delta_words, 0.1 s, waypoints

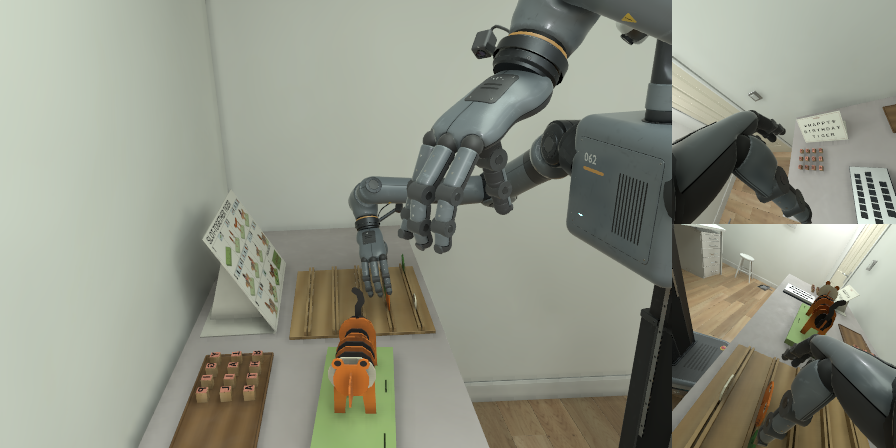R 99 602 1223, 20 98 0, -11 2 -99, 96, tips 16 -10 123, 29 103 124, 6 105 124, -18 104 121. L 114 169 478, 0 100 0, 83 0 56, 96, tips 17 13 122, 29 -106 123, 6 -107 125, -18 -107 121. Base. Camera 701, -2 34 94, 100 4 0

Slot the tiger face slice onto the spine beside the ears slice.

R right 1 down 2 tipaway 0t500503501i500498500m500498500r500499500 L right 0 cw 1 B500500500
